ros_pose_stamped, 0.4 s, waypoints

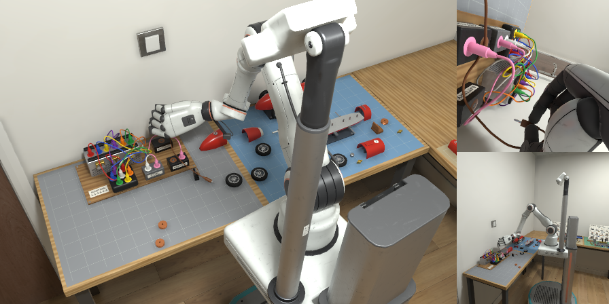R 707 126 143, 90 26 -34, -26 96 5, 0, tips 25 51 155, 26 76 157, 10 64 89, -14 61 79, -31 59 72. Base. Camera -463 567 1269, 58 -36 -73, -54 -84 -1
pose: {position: {x: 0.7074, y: 0.1260, z: 0.1428}, orientation: {x: -0.094, y: 0.812, z: 0.097, w: 0.568}}
gripper: {position: 0.0000}
thumb: {thumb_x: 0.0245, thumb_y: 0.0511, thumb_z: 0.1548}
index: {index_x: 0.0262, index_y: 0.0760, index_z: 0.1572}
middle: {middle_x: 0.0095, middle_y: 0.0641, middle_z: 0.0890}
ring: {ring_x: -0.0141, ring_y: 0.0614, ring_z: 0.0792}
little: {little_x: -0.0310, little_y: 0.0592, little_z: 0.0724}
base: {forward: 0.0000, left: 0.0000, turn_left: 0.000}

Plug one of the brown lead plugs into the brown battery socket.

pose: {position: {x: 0.7073, y: 0.1243, z: 0.1344}, orientation: {x: -0.082, y: 0.818, z: 0.081, w: 0.564}}
gripper: {position: 0.0006}
thumb: {thumb_x: 0.0254, thumb_y: 0.0604, thumb_z: 0.1505}
index: {index_x: 0.0282, index_y: 0.0666, index_z: 0.1519}
middle: {middle_x: 0.0095, middle_y: 0.0637, middle_z: 0.0894}
ring: {ring_x: -0.0143, ring_y: 0.0614, ring_z: 0.0795}
little: {little_x: -0.0304, little_y: 0.0591, little_z: 0.0725}
